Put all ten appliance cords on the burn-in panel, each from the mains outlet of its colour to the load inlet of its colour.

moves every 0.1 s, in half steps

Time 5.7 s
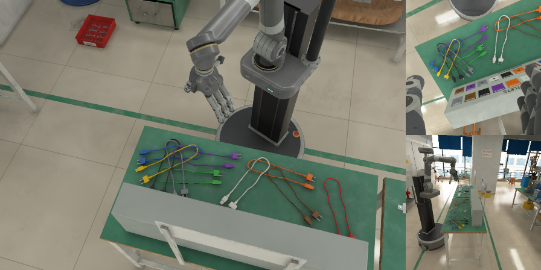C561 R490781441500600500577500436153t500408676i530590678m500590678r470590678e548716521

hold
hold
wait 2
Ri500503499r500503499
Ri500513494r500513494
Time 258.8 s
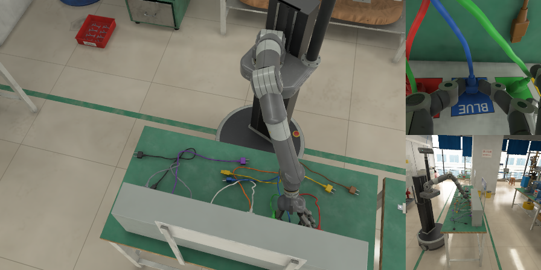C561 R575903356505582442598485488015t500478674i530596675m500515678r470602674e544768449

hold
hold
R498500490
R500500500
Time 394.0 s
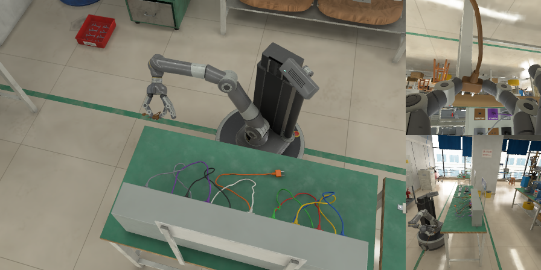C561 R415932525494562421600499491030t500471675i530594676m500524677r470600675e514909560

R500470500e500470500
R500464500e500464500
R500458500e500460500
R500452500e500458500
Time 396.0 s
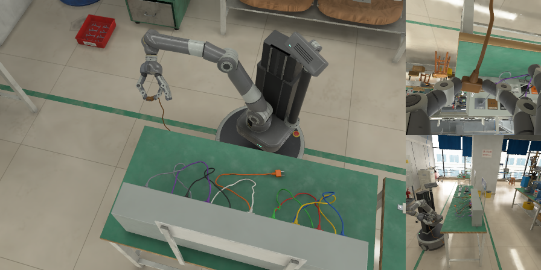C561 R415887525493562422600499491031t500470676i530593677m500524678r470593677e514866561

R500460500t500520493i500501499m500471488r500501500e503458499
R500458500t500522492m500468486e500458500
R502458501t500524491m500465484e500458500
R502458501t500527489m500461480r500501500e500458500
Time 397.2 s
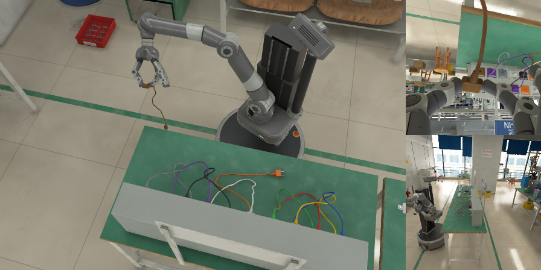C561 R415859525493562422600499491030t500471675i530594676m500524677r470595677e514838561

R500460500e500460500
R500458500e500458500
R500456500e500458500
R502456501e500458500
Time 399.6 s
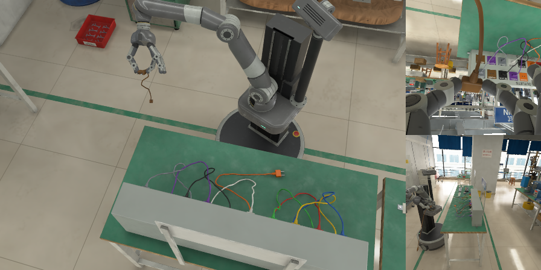C561 R415834525493562422600499491031t500470676i530593677m500524678r470592677e514811561

R502476501e503474499
R502470501e501470498
R501462498e500464500
R501456498e500460500
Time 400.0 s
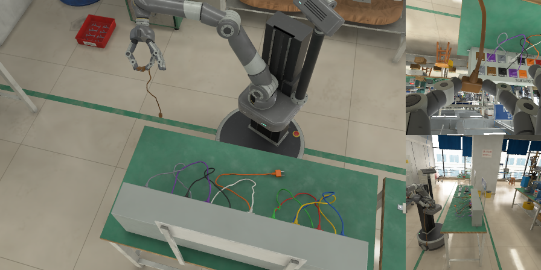C561 R415827525493562422600499491031t500470676i530594676m500524678r470594676e514804560

R500452500t500520493m500471487e497460501
R500452500t500524491m500465484e497460501
R500454500t500526490m500463482e498460499
R500460500t500529488m500458478e500460500
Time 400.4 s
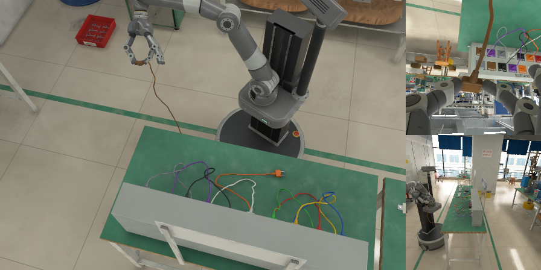C561 R415817525493562422600499491030t500470675i530594676m500524678r470594676e514795560

R500458500t500531487m500456476e500460500
R500458500t500532486m500454474e500460500
R500460500t500534485m500452472e500460500
R500460500t500535484m500450470e500460500
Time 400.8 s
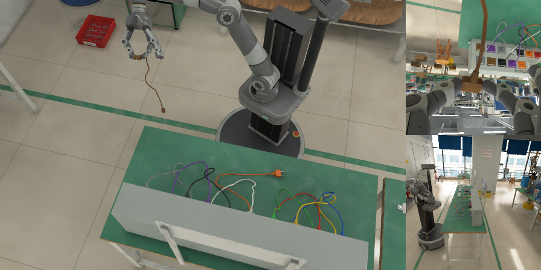C561 R415808525493562422600499491030t500471675i530594676m500524677r470594676e514786561

R502458501t500537483m500448467e500460500
R502458501e500460500
R500462500e500460500
R500462500e500460500
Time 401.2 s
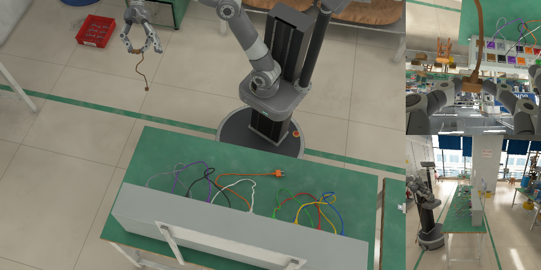C561 R415799525493562422600499491030t500471675i530594676m500523677r470594676e514778561

R500458500e500460500
R500458500e500460500
R500460500e500458500
R500460500e500458500
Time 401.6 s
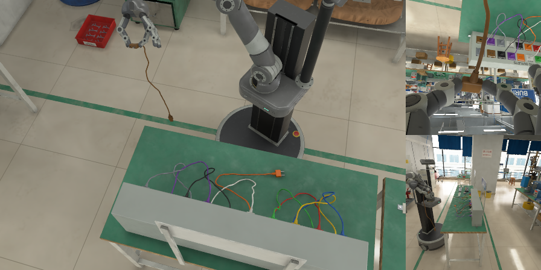C561 R415790525493562422600499491030t500471675i530594676m500523677r470594676e514768561

R500458500e500458500
R502456501e500458500
R500458500e500458500
R500458500e500458500
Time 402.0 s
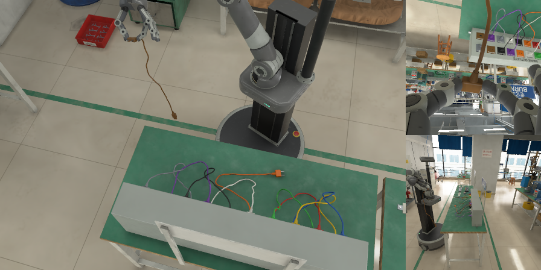C561 R415780525493562422600499491030t500471675i530594676m500523677r470594676e514759561

R501456498e500458500
R501458498e501458498
R502460501e500458500
R500460500e500460500
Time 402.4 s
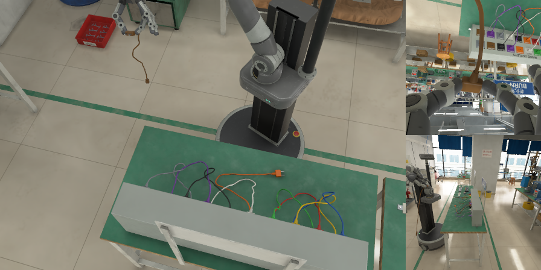C561 R415771525494562422600499491030t500471675i530594676m500523677r470594676e514750561

R500458500e500460500
R500460500e500460500
R500460500e500460500
R500460500e500460500
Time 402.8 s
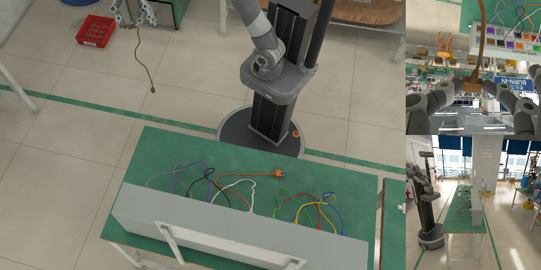C561 R415762525493562422600499491030t500471675i530594676m500523677r470594676e514741561

R500460500e500458500
R502456501e500458500
R502456501e500458500
R500458500e500458500
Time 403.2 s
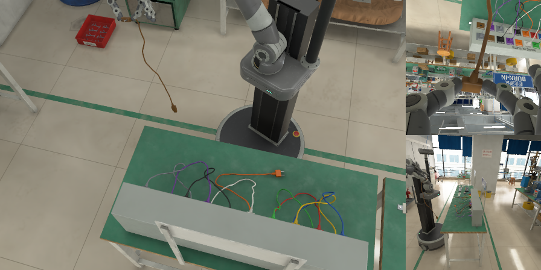C561 R415753525493562422600499491030t500471675i530594676m500523677r470594676e514732561

R501462498e500458500
R501466498e503458499
R500472500e503460499
R500478500t500536484m500448469e503472499
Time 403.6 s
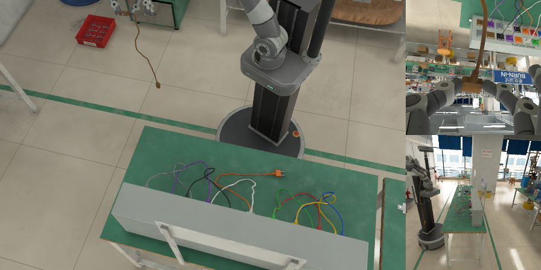C561 R415745525493562422600499491030t500471675i530594676m500523677r470594676e514722560

R500486500t500531487i500498501m500454475r500498501e500484500
Rt500526490i500493503m500461481r500493503
Rt500520493i500492503m500469486
Rt500517495i500497501m500474490r500497501
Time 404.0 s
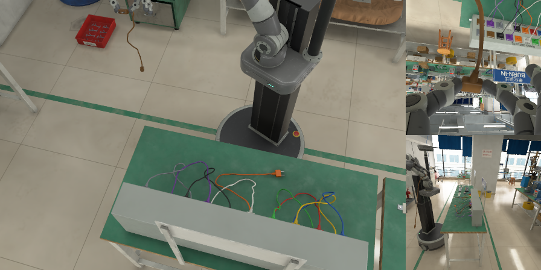C561 R415744525493562422600499491030t500470675i530589678m500524677r470589678e514720560

Ri500502499r500502499
Ri500505498r500504499
Rr500504499
hold
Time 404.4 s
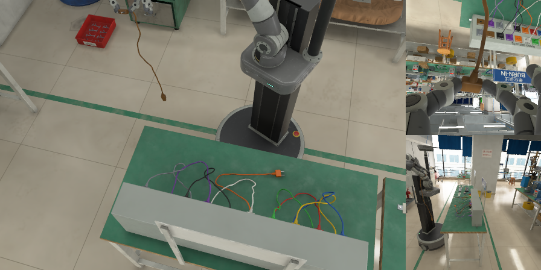C561 R415744525493562422600499491031t500470676i530592677m500524678r470592677e514720560

Ri500502499r500502499
hold
hold
hold
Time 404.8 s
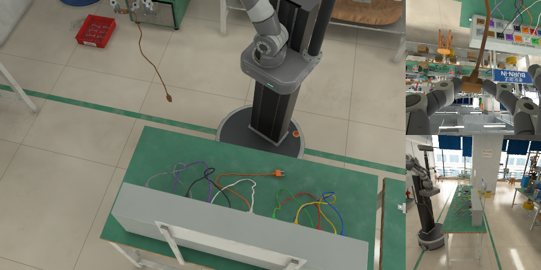C561 R415744525493562422600499491031t500470676i530593676m500524678r470594677e514720560

hold
hold
hold
hold
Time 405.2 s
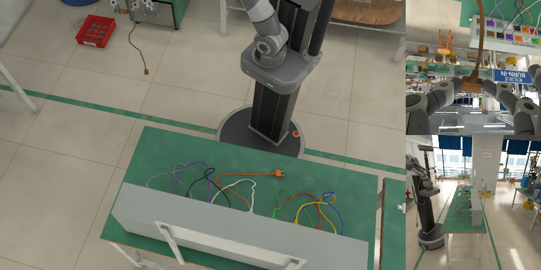C561 R415744525493562422600499491031t500470676i530593676m500524678r470594676e514720560

hold
hold
hold
hold
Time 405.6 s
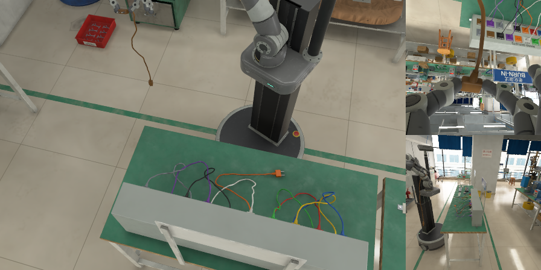C561 R415744525493562422600499491031t500470676i530593676m500524678r470594676e514720560

hold
hold
hold
hold
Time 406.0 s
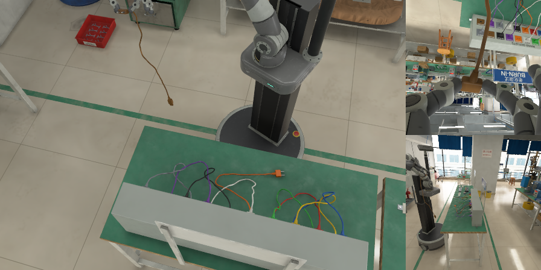C561 R415744525493562422600499491031t500470676i530593676m500524678r470594676e514720560

hold
hold
hold
hold
